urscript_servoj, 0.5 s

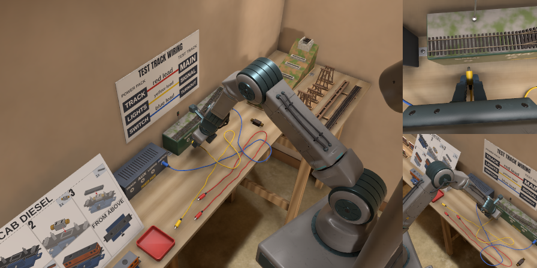R joints -15 53 -15 98 74 14 -80, 683 54 50, 42 9 -90, 29 -96 4, 12. Torso joints 578. Camera -186 676 1104, 58 -43 -69, -59 -80 0
servoj([-0.2569, 0.9171, -0.2648, 1.7160, 1.2909, 0.2501, -1.3878])
rq_move(228)
set_torso([0.578])

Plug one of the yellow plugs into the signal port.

servoj([-0.3123, 0.9645, -0.3411, 1.6331, 1.2214, 0.3111, -1.2617])
rq_move(255)
